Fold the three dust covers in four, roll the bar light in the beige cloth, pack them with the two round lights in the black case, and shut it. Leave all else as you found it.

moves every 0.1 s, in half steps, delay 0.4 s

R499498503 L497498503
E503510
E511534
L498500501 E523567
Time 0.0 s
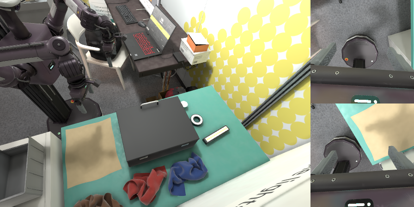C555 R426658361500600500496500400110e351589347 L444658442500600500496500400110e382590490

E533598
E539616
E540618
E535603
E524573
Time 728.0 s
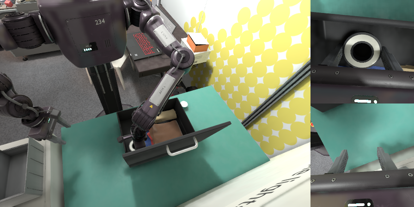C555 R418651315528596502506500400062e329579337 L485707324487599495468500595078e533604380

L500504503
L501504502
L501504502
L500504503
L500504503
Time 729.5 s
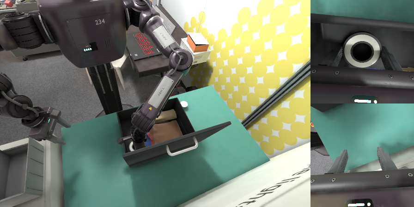C555 R418651315528596502506500400062e329579337 L485710324487599496468500595078e532605379

hold
hold
hold
L500500503
hold
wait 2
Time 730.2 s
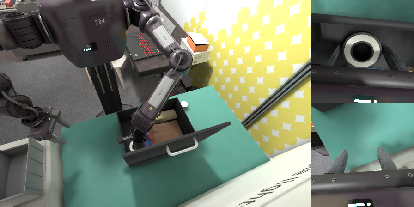C555 R418651315528596502506500400062e329579337 L485710324487599496468500595094e532605379

L501492502
L501486502
L502476503
L502470503498500501500
L504464502
L505462503
L506456505
L506452508
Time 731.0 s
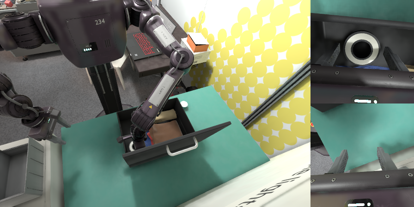C555 R418651315528596502506500400062e329579337 L485706324487599496468500595094e533604380

L510444513
L513438520
L517440525
L521450530501498502497e526468520
L525464532e527474525
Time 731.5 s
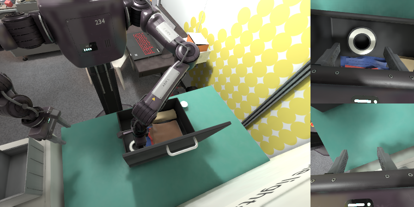C555 R418651315528596502506500400062e329579337 L487695325487599495468500595094e537599382

L530476535
L542482541500498500500
L553484548
L559488553500498500500
L563488558500498500496
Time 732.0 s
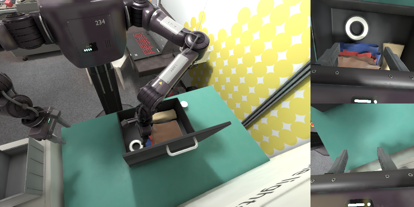C555 R418651315528596502506500400062e329579337 L493681333486599495467500594094e547590390

L567490560500498500500
L567492560
L567494560500498500500e524484580
L566494558500498500497
L561496559
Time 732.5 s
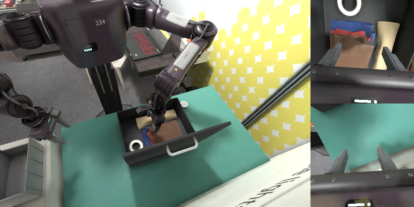C555 R418651315528596502506500400062e329579337 L510677347487599495465500594087e558588410

L558500558
L558500558500498500500
L561502562500498500496
L560504564
L562504566
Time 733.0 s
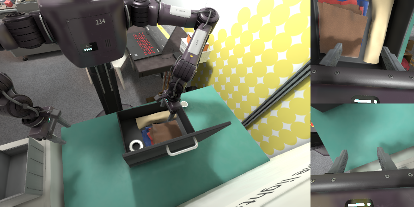C555 R418651315528596502506500400062e329579337 L527676363487599494464500593084e562585432

L560504564
L555506561502500499496
L550508555
L545508548500500500500
L538508542
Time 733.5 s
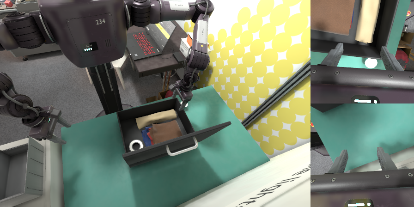C555 R418651315528596502506500400062e329579337 L543677379486599494463500593080e561585450

L529508533
L520514525
L514522517500500500497
L511532514
L507540512
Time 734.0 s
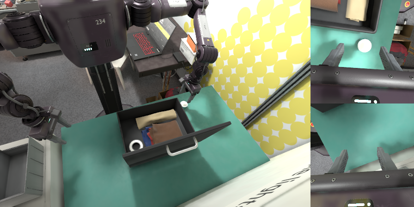C555 R418651315528596502506500400062e329579337 L556680392486599494463500593076e557584464

L507548509
L506552508
L502544506
L500530503
L498516501
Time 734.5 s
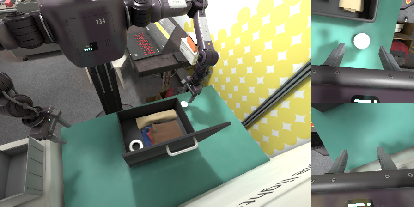C555 R418651315528596502506500400062e329579337 L559689396486599495464500593073e557584465

hold
hold
hold
L498498501
hold
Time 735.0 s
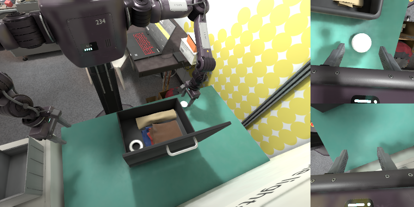C555 R418651315528596502506500400062e329579337 L560698397486599495463500593073e558586461

L496498501
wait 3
L498504501
L497512500
L496520498502500499500
L496526498
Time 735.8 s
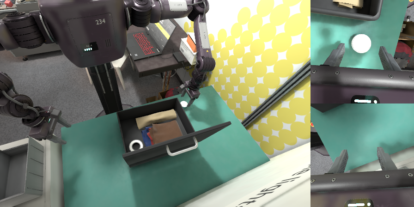C555 R418651315528596502506500400062e329579337 L560698397486599494463500593073e558586461

L496530501e509502475
L496528501499500498497
L496526498
L494528502
L496522501
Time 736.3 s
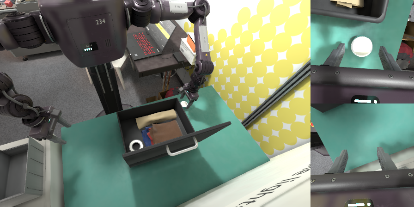C555 R418651315528596502506500400062e329579337 L559703397487599495463499593073e559588458

L497516500
hold
hold
hold
hold
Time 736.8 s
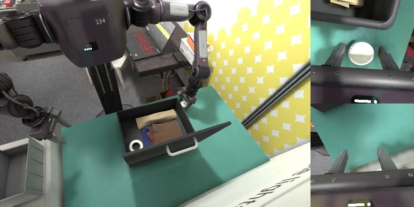C555 R418651315528596502506500400062e329579337 L559711396487599495463500593070e560589453

hold
L498498501500500500460
L498500501500500500460
L498500501500500500460
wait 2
L498498501500500500460
L498498501500500500490
L498498501500500500490
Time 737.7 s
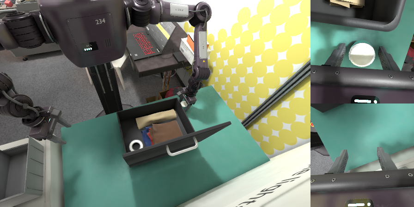C555 R418651315528596502506500400062e329579337 L559711396487599495463500593063e560589452

L498498501500500500490
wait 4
L500492503
L501486502
L501476502
L501468502
L501464502
L498462501
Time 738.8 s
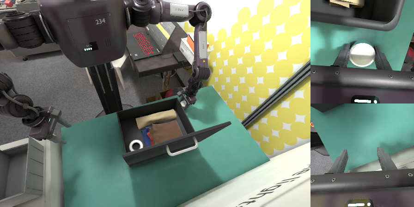C555 R418651315528596502506500400062e329579337 L559711396487599495463500593048e560589453

L500458503
L498454501
L497448500
L496442498
L495436497500502500500
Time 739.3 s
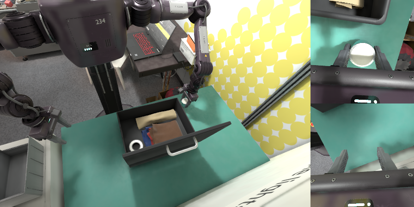C555 R418651315528596502506500400062e329579337 L559703397487599495463500593048e559587457

L492434493
L491444492
L487458490
L476470483
L462478477
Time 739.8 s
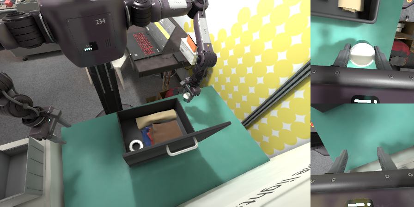C555 R418651315528596502506500400062e329579337 L559688396487599495464500593048e557584464

L444482467
L430486459
L422488455
L419490454
L420494459e517498434
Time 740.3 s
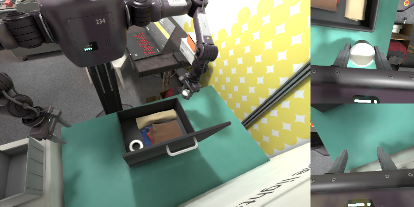C555 R418651315528596502506500400062e329579337 L553677392487599495464500593048e557584464

L424496461e515494428
L428496460e509500424
L428498463500502500500
L425500462
L424502461500502500500
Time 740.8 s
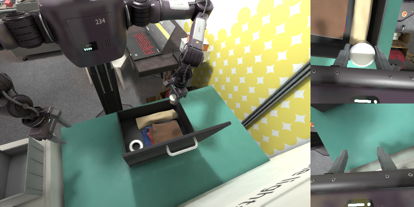C555 R418651315528596502506500400062e329578337 L533674379487599495464500593048e561584450

L425502459
L426502461498502501500
L426502464e478506416
L430502466500502500500e475500416
L437504468e471506424
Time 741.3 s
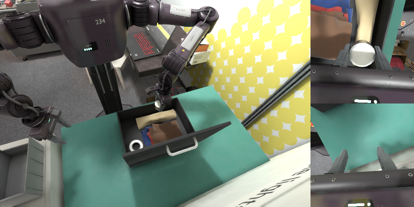C555 R418651315528596502506500400062e329579337 L512675368488599496465500594048e562585428

L442504472500502500500
L449504477
L457510480498502501500
L462518481
L464528483
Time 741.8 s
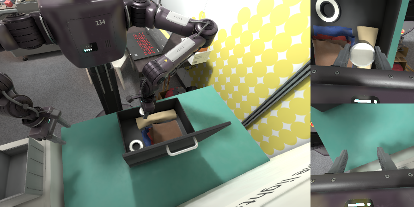C555 R418651315528596502506500400062e329579337 L493676357487599496467499594048e556588405

L469538486
L474542490
L484542495
L492538499
L498534501e492510493
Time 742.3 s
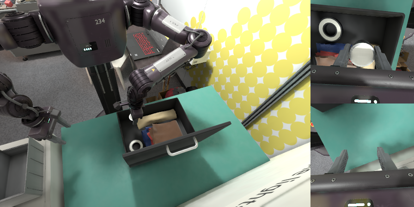C555 R418651315528596502506500400062e329578337 L480681350487599496468499595048e548592392

L500532503e494510495
L501530502
L500530503
L501528502
L500528503
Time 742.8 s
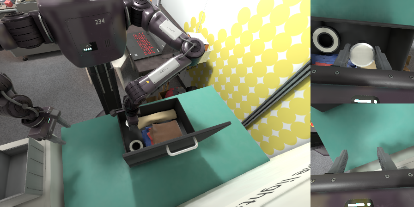C555 R418651315528596502506500400062e329579337 L476692348487599496468500595048e543598388

L500528503
L500526503
L502520503
L501514502
hold
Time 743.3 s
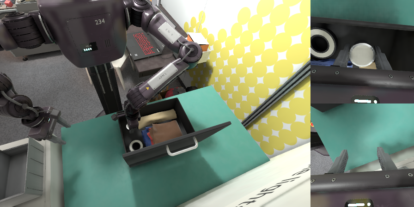C555 R418651315528596502506500400062e329579337 L476701348487599496468500595048e542602388

hold
hold
hold
L502498503
L504500505
